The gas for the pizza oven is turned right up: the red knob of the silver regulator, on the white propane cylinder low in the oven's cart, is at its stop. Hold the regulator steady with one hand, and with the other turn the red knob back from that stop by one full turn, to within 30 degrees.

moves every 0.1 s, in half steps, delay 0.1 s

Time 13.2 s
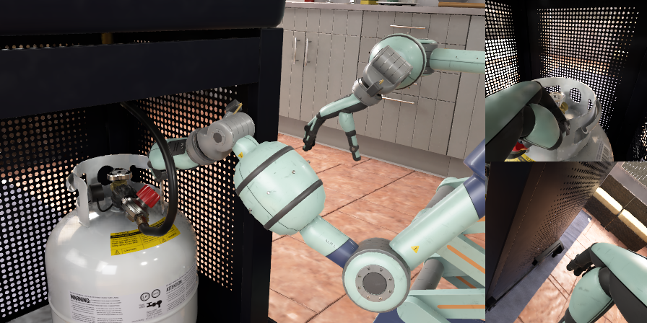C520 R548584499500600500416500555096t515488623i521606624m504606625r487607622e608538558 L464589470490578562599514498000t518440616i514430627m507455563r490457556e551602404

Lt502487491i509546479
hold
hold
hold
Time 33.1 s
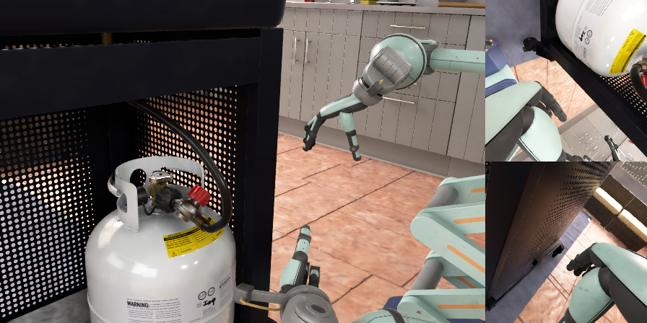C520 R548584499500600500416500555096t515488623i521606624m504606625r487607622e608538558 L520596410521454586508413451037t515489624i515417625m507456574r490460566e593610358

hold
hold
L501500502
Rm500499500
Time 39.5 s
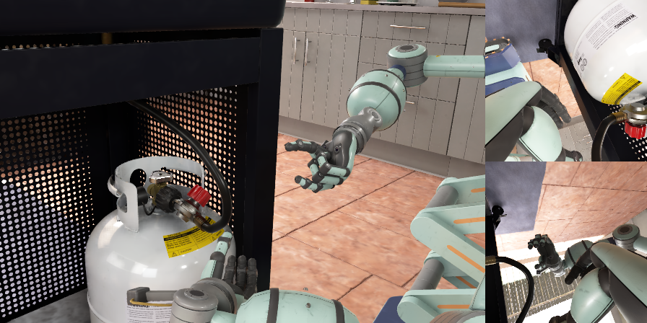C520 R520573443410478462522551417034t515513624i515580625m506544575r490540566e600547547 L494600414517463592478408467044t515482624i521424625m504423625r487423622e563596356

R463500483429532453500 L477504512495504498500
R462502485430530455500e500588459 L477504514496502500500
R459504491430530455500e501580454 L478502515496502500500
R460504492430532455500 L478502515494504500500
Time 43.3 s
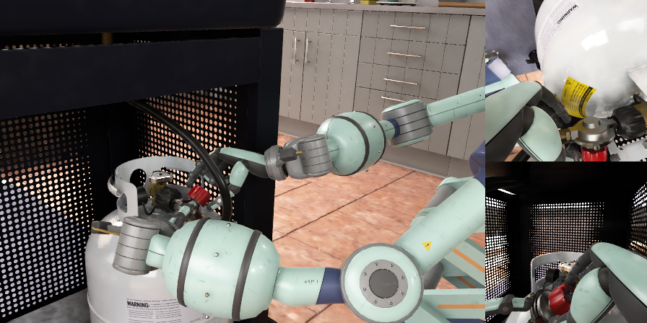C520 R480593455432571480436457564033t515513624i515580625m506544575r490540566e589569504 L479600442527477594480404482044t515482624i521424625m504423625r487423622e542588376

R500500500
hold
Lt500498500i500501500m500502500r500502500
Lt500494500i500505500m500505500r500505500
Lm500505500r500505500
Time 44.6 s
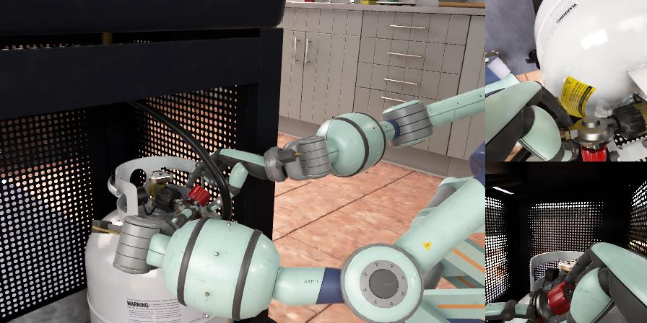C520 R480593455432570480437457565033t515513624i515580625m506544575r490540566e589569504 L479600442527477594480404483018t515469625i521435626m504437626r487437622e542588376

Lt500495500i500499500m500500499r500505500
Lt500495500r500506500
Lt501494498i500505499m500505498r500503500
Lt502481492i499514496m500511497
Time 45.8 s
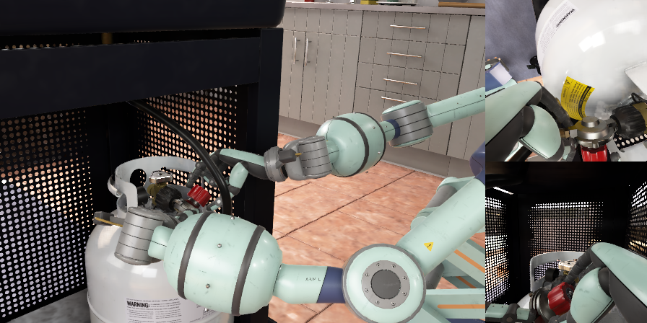C520 R480593455432570480437457565033t515513624i515580625m506544575r490540566e589569504 L479600442528483595485402487012t515464624i520436625m504438626r487443622e542588375

Rt500502500i500498500
Rt500506500i500495500 Lt502473488i500517494m501512495
Rt500509500i500491500 Lt503470486i500519493m501513494
Rt500511500i500490500 Lt503467484i499521492m501515494
Rt500511500i500489500 Lt503467483
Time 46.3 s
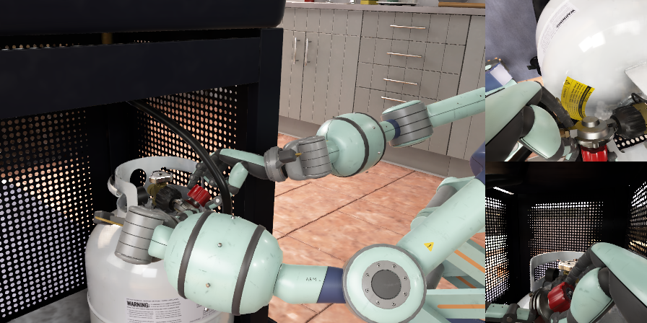C520 R480593455432570480437457565022t515522625i515573626m506544575r490540566e589569504 L479600442528483595485402487011t515464624i521437625m504439626r487443622e542588375

Rt500504500i500498500 Lm501514493
Rt501512497i502485496m500500498r500500498 Lt502473488i500516494m501512494
Rt503526491i505472490m500500497r500500497 Lt501477490i500514495m501511494
R498502501501498502500t504535485i506463484m500500497
R499500498510494503500i505464485m500500497r500500497 Lt502473488i499516494m501512494
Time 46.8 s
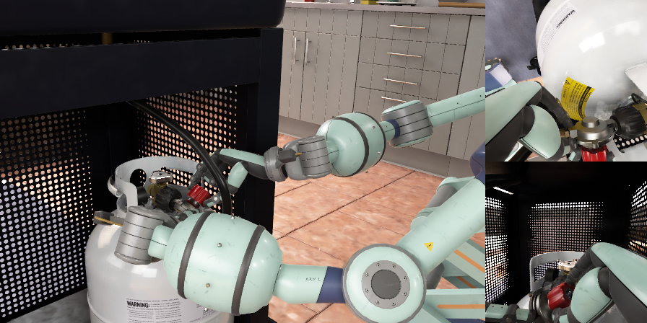C520 R480593455432570480437457564018t515524624i517571625m506544572r490540564e589569505 L479600442528483595485402487012t515464624i521437625m504439626r487443622e542588375

R501500497521490504500t504536485i505462484m500500497r500500497 Lt501477490i500514495m501511495
R501500497531488507500m500500497 L500500500t502475490i500515495m501512495
R501500497539484510500t502535486i507462484m500500497r500500497 Lt501476490i499514495
R500500496545484514500 Lt502473488i498516494
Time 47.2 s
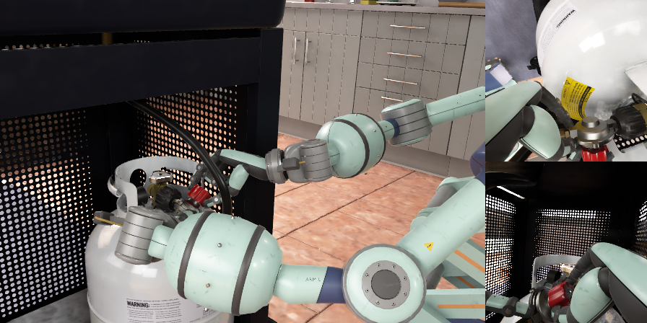C520 R480593455431571487434445551017t518526624i514571626m506544569r490540561e589567506 L479600442528483595485402487012t516465624i522437625m504439626r487443622e542588374

R500502496545484516500t499534487i507461483m500500497r500501497e502506504 Lt502470486i498518493m500513494
R500502496545486516500e512524502 Lt501477490i499514495m500511494
R500502496544488519500m500500497r500501498e514532497 Li500514495
R500502496543488521500e516534496 Lt501475490i500515495m501512495
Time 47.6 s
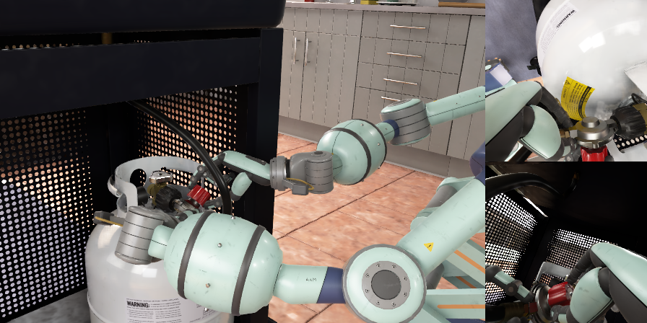C520 R480593455423564503437424518017t517526624i515571626m507544565r490541557e590571507 L479600442528483595485402487012t515465624i521437625m503439626r487443622e542588374

R500504496544488523500e516532496 Lt501477491i500514495m501511495
R500504496543490526500t500535486m500501498r500501499
R501506497542490528500e513526495
R501506497541490531500e516532491
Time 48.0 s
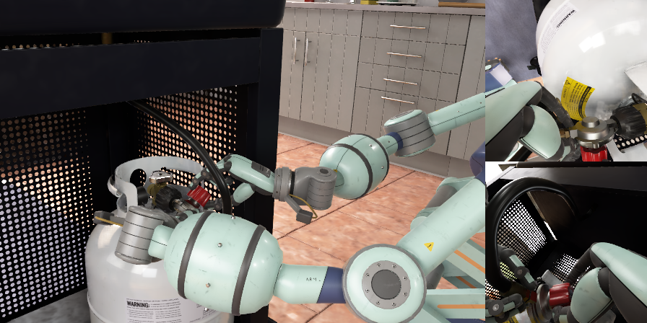C520 R480593454414550513449414491018t516525624i515570626m507544563r490542556e593577507 L479600442528483595485402487012t515465624i521437625m504439626r487443622e542588374

R502506499539492532500e514530488
R500506500537492532500e512522487
R500506500534490531500e508516484
R500506500527492528500
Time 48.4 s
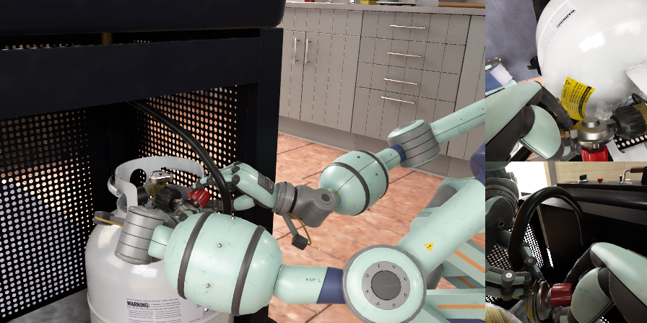C520 R481594454405525517470412463018t515525624i516570626m507545562r490542556e596582505 L479600442528483595485402487012t515465624i522437625m504439626r487443622e542588374

R498504501517494521500
Re498502490
R498500501503500503500
hold
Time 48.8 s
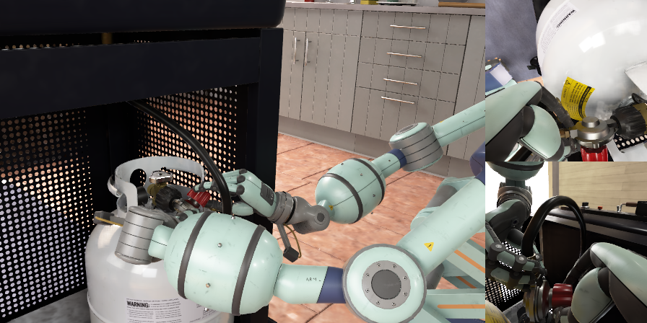C520 R481594454402512515482414452018t514525624i516570626m507545562r490542556e596582503 L479600442528483595485402487012t515465624i522437625m504439626r487443622e542588374

hold
Rt503527491i504470489r500501500
Rt501510498i501489498
Rt500499500i499500500r500499500
R497500499i499501500r500499500
hold
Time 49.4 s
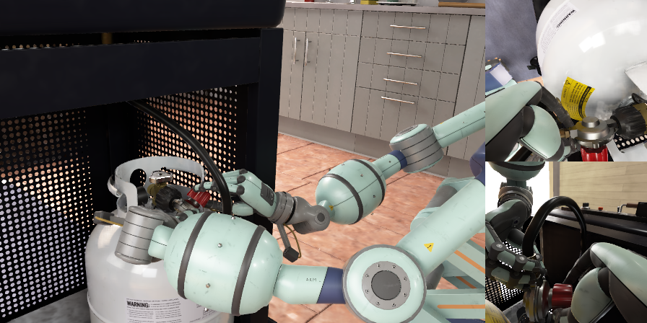C520 R481594454402512516482414451021t514522624i515572626m507545562r490542556e596582503 L479600442528483595485402487012t515465624i522437625m504439626r487443622e542588374

Rt501500500i500501500
Rt500498500i500503500
Rt501493500i500507500m500499503r500499503
Rt501490500i500507499m500499506r500499505
Rt501493500i500504499m500500507r500500507
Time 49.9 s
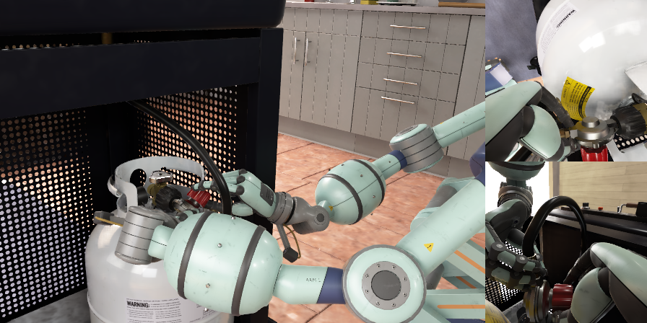C520 R480594454402511516482414452027t514518624i516577626m507544564r490541558e596582502 L479600442528483595485402487012t515465624i522437625m504439626r487443622e542588374

Rt500497500m500500506r500499506
Ri499500500m500500506r500499505
R500500500497500499500t500501500
R498498501489502489500
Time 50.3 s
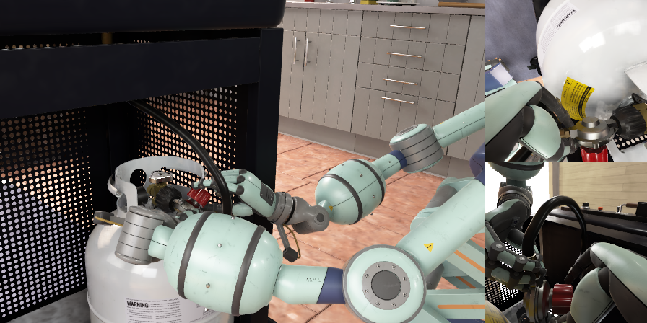C520 R480594454402512516482414452033t515513624i515580625m507544572r490540565e596582502 L479600442528483595485402487012t515465624i522437625m504439626r487443622e542588374

R498494501478506479500
R498492501466510469500m500500501
R498492501457510464500e502502506
R496492502450512462500e489480509 Lt500477491m501512494
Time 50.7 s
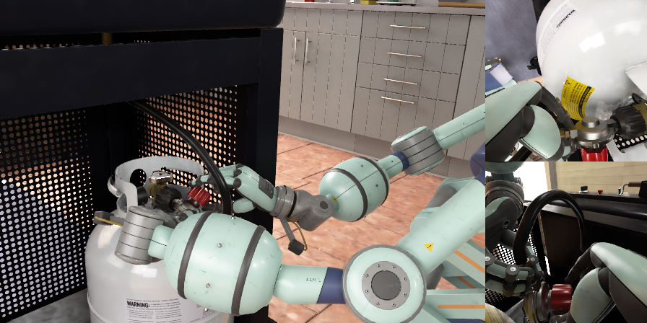C520 R480594454407532516464411471033t515514624i515579625m507544574r490540566e597584504 L479600442528483595485402487012t515465624i522437625m504439626r487443622e542588374

R494492502448512463500e480468508
R496494502445514466500e480466504
R497496503444514469500e483468500
R497498503442516474500e483468500
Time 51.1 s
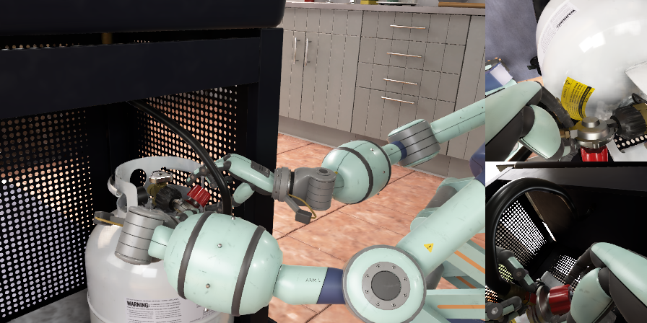C520 R480593454420559506441420510033t515514624i515579625m506544574r490540566e593577505 L479600442528483595485402487012t515465624i522437625m504439626r487443622e542588374

R498498505441518477500e481464501
R498498505442520480500e481462501
R498498505444522484500e488472496
R498500505454518488500e491484495
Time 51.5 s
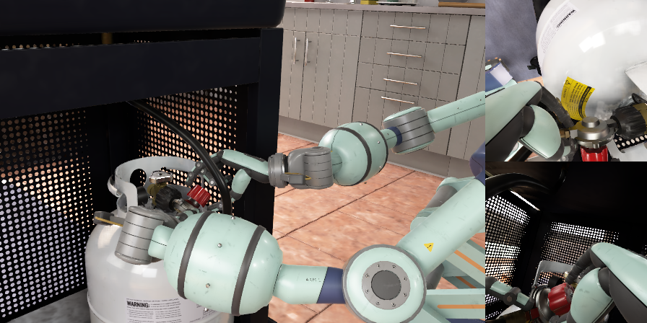C520 R480593455430570485435446554033t515514624i515579625m506544574r490540566e590570505 L479600442528483595485402487012t515465624i522437625m504439626r487443622e542588374

R499500503468512491500e496488500
R498500501485508495500
hold
R500502500500500500500
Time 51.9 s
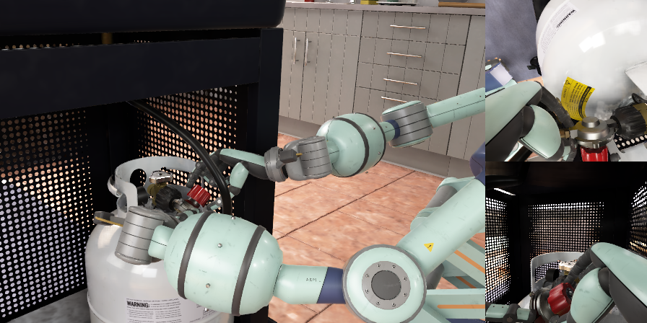C520 R480593455432570480437457565033t515514624i515579625m506544574r490540566e589569504 L479600442528483595485402487012t515465624i522437625m504439626r487443622e542588374

hold
hold
Rt500502500i500498500
Rt500505500i500495500
Rt500508500i500492500
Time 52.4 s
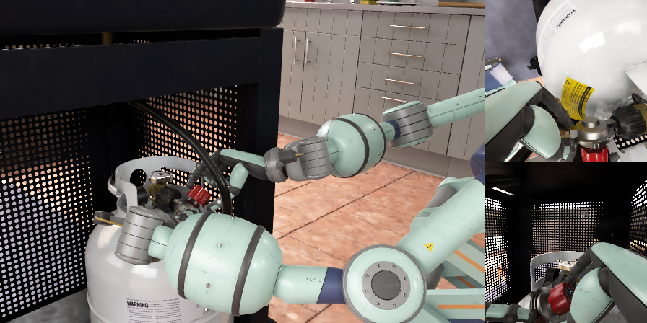C520 R480593455432570479437457565030t515516624i515578625m506544574r490540566e589569504 L479600442528483595485402487012t515465624i522437625m504439626r487443622e542588374

Rt500510500i500490500
Rt500510500i500489500
Rt500510500i500501500
Rt501504499i502492498
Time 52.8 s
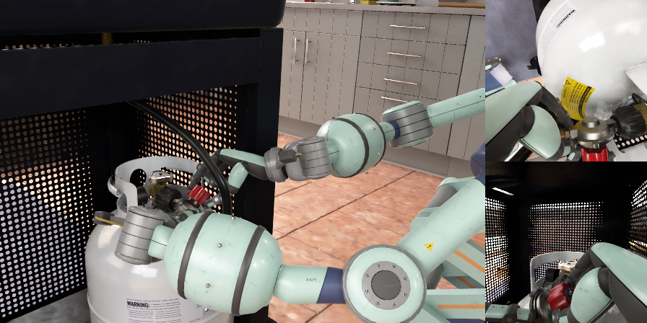C520 R480593455432570479437457564020t515524625i514573626m507544574r490540566e589569504 L479600442528483595485402487012t515465624i522437625m504439626r487443622e542588374

Rt502518495i504477493m500500497r500501498
Rt504530488i506464486r500500497
Rt503534487i505462485m500500497
R500500500502500499500t504535486i507462484m500500497r500500497
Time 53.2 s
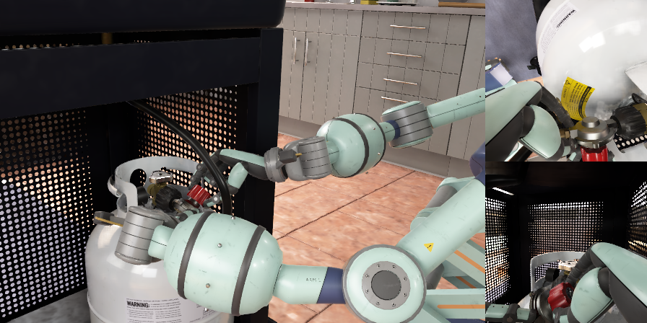C520 R480593455432570479437457564017t514525624i514571625m507544571r490540563e589569504 L479600442528483595485402487012t515465624i522437625m504439626r487443622e542588374

R500500500510496503500m500500497r500500497
R499500498521492504500m500500497
R501500497531488507500m500500497r500500497e496486510
R501500497541484511500
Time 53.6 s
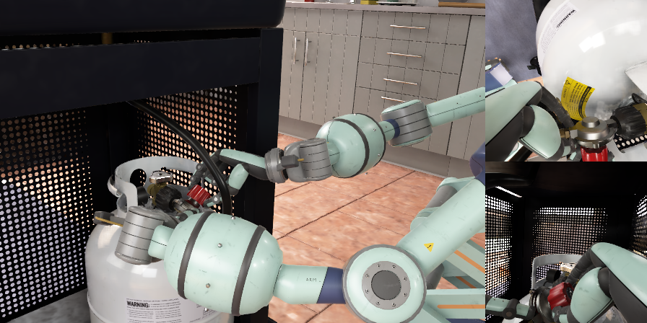C520 R480593455431571485434448554017t517526624i514572625m507544568r490540560e589568506 L479600442528483595485402487012t515465624i522437625m504439626r487443622e542588374

R501500497545482514500t501533486m500500497r500501497e502502510
R500500496545484514500
R500502496544486517500m500500497e508520499
R502502495545488520500t500533487m500501498r500501499e514532497
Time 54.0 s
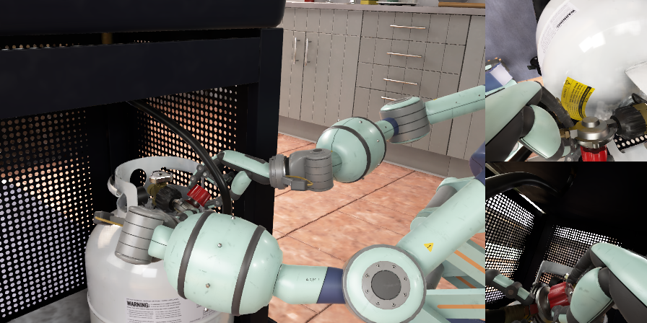C520 R480593455426567499435428525017t518526624i514571625m507544565r490541557e589569508 L479600442528483595485402487012t515465624i522437625m504439626r487443622e542588374

R502502495544488523500e516536496
R502502495544490523500e517536495
R501504497543490526500i507462484m500501499r499501499e517534493
R501504497542490528500
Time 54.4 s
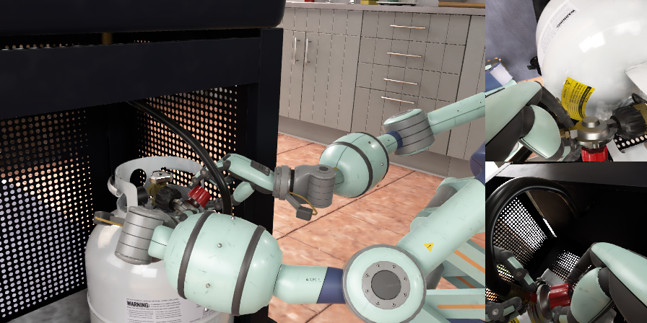C520 R480594454415552512447415494018t516525624i514571625m507545563r490542556e593576507 L479600442528483595485402487012t515465624i522437625m504439626r487443622e542588374

R502504499538490530500e510522494
R502506499539490532500e513528490
R502506499537492532500e511526485 Lt501476490i499515495m501513494
R500506500535492533500e508516482 Lt500477491i499514495
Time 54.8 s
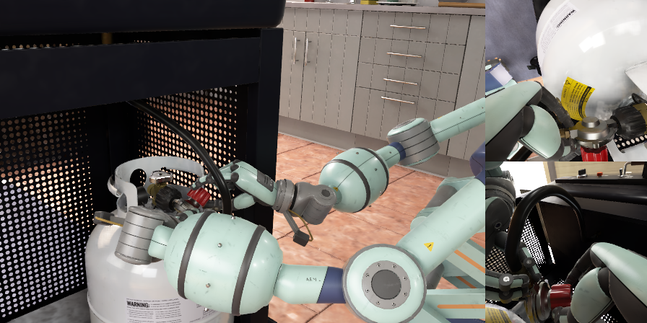C520 R481594454406529517467412466018t516525624i515570625m507545562r489543556e595581506 L479600442528483595485402487012t515465624i522437625m504439626r487443622e542588374

R500506500527492528500
R500504500517494521500e500502485 Lt501474489i498516494
R500502500509498511500 Lt502470486i498518493m500514493
Lt502467484i499520492m500515492
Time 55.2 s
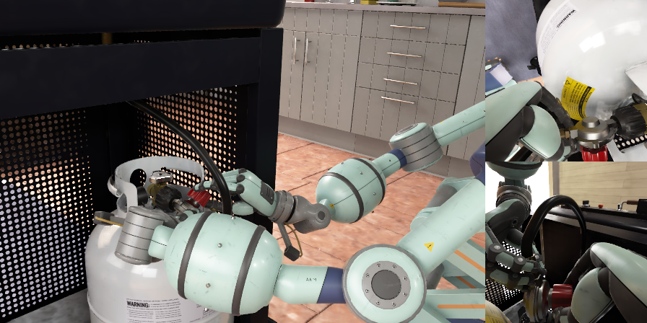C520 R481594454402512516481414452018t515525624i515570625m507545562r489543556e596582503 L479600442528483595485402487012t515465624i520437625m505439626r487443622e542588374

Lt501474489i500516494m500513494
Lt500478491i500514495
Rt502527491i505471490
Rt500509498i501490498
R499498498501498502500t500499500i499500500
Ri498501500
R498500501501500502500
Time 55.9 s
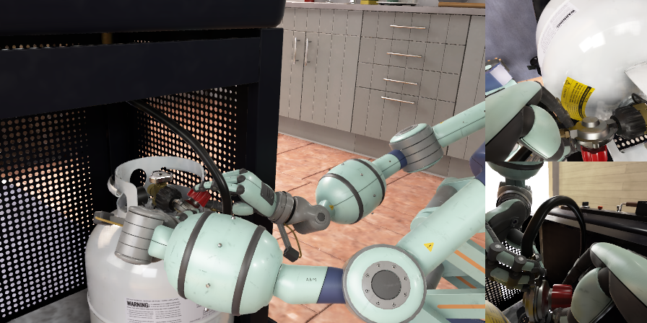C520 R481594454402512515482414452021t514522624i515571626m507545562r489543556e596582503 L479600442528483595485402487012t515465624i521437625m504439626r487443622e542588374

Rt501501500i500501500
Rt501498500i500503500
Rt501493500i500507500m500499503r500499503
Rt501490500i500508500m500498507r500499505
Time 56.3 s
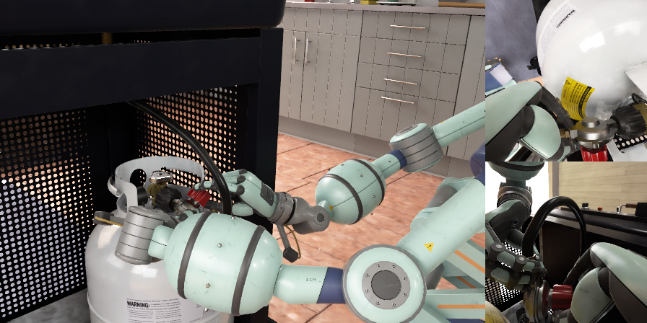C520 R481594454402511516482414452024t515521624i515574626m507545563r489543556e596582503 L479600442528483595485402487012t515465624i521437625m504439626r487443622e542588374

Rt500493500i500504499m500498507r501499505
Rt500498501i500501500m500499507r501499506
Rm500500505r500499505
R498500501499500498500t500501500r500499504
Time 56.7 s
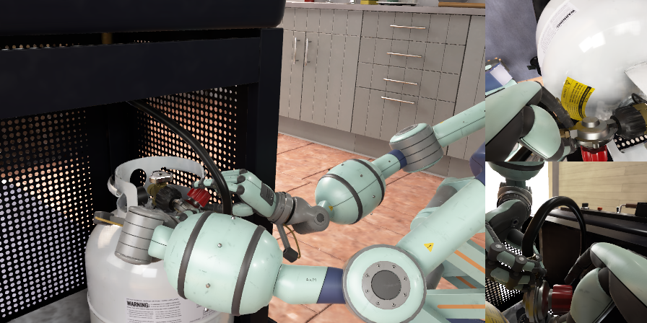C520 R481594454402511516483414452033t515513624i515580625m507543571r490541563e596582503 L479600442528483595485402487012t515465624i521437625m504439626r487443622e542588374

R498498501489504489500m500500502
R498494501478506479500
R498492501466508469500r500500501
R496490502456510462500e502504506
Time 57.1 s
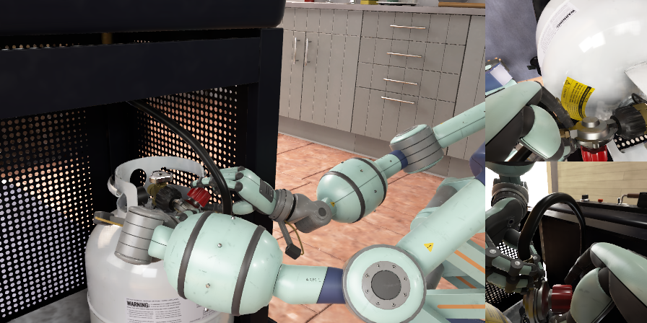C520 R480594454404524517472412462032t515514624i515579626m507543574r490540565e597584504 L479600442528483595485402487012t515465624i521437625m504439626r487443622e542588374

R496490502450512462500e490482506
R496492502449514465500e483470505
R497496503445514466500e482472503
R497496503442514470500e482468503
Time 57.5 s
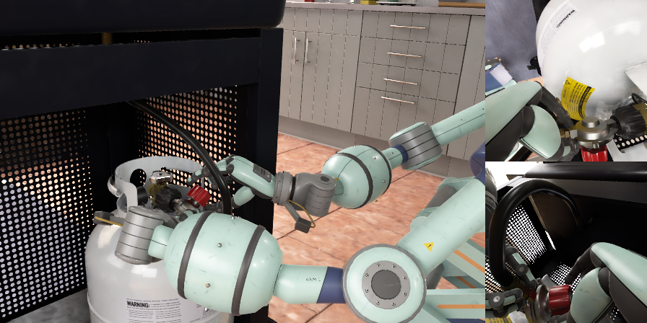C520 R480593454416554510446416499032t515514624i515579626m507543574r490540566e594579505 L479600442528483595485402487012t515465624i521437625m504439626r487443622e542588375

R497498503442516474500e479462502
R497498503443518476500e481460501
R498498505442520479500e486470497
R498498505443522482500e488474496
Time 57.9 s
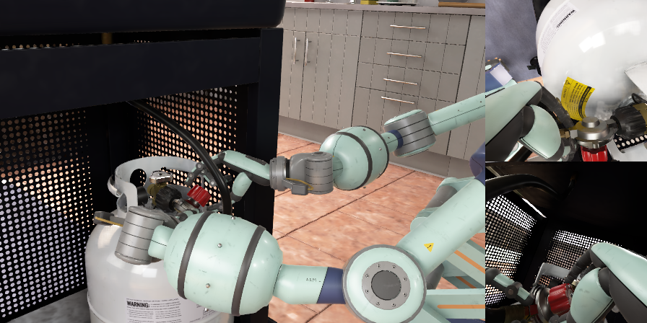C520 R480593454428569492434436540032t515514624i515579626m507543574r490540566e591572505 L479600442528483595485402487012t515465624i521437625m504439626r487443622e542588374

R500500504454518488500e488478498
R499502503469514493500e493482499
R499500503484508498500
hold
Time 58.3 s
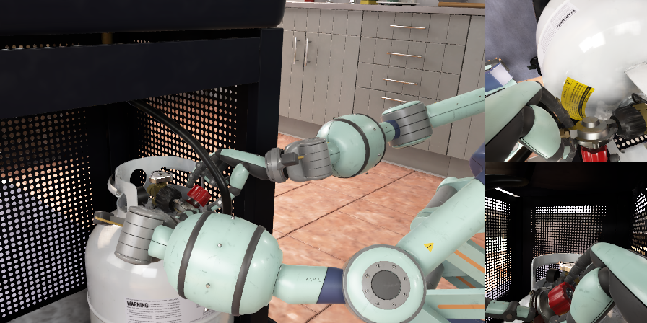C520 R480593455431570480437457564032t515514624i515579626m507543574r490540566e589568505 L479600442528483595485402487012t515465624i521437625m504439626r487443622e542588374

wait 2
Rt500503500i500496500
Rt500507501i500493500
Rt500510500i500490499
Rt500511500i500489500
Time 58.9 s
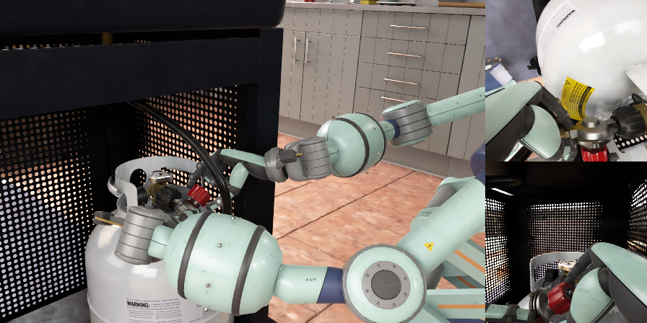C520 R480593455431570480437457565026t515518625i515575626m507543574r490540566e589569505 L479600442528483595485402487012t515465624i521437625m504439626r487443622e542588375

Rt500511500i500497500
Rt500505499i501492499
Rt502519494i503478493m500500498r500500497
Rt503531488i505465486m500500497
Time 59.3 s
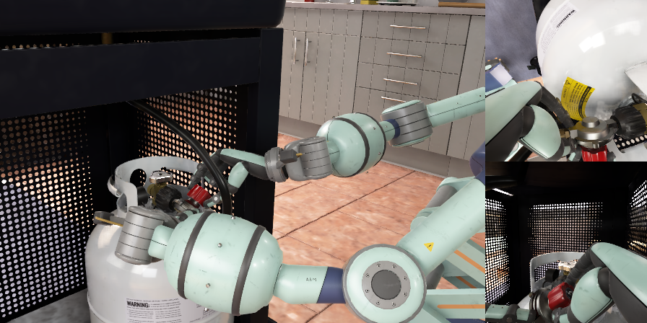C520 R480593455431570480437457565019t515524625i515572626m507543574r490540566e589569505 L479600442528483595485402487012t515465624i521437625m504439626r487443622e542588375

R499500498506498500500t504534486i506463484m500500497r500500497
R499500498516492502500t504536486i505462484m500500497r500500497
R500498496526486506500m500500497r500500497
R500500496536484509500m500500497
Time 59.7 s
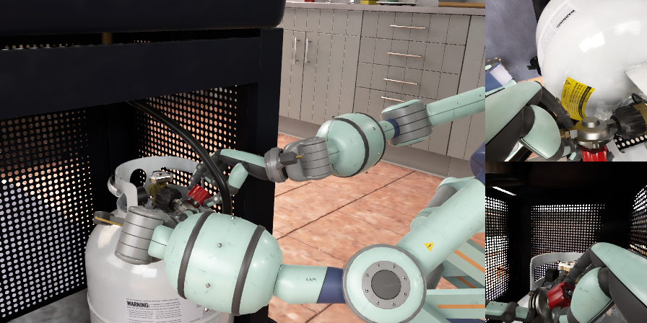C520 R480593455431571482435452559017t516525624i514571625m507543570r490541562e589568506 L479600442528483595485402487012t515465624i521437625m504439626r487443622e542588374

R500500496543484510500m500500497r500500497
R500500496545484514500e504508505
R500502496545486516500t501534486m500500497r500501497e508522499
R502502495544486519500e508524499
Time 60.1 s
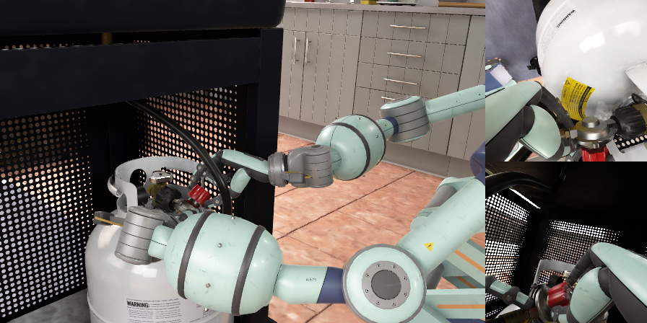C520 R480593455427569495434432533017t518526624i514571625m507543567r490541559e589569507 L479600442528483595485402487012t515465624i521437625m504439626r487443622e542588374

R502502495545488520500e510524498
R500502496544488523500t500534486m500501498r500501499e513530495
R500502496543490526500e517534493
R501504497542490528500e515532494
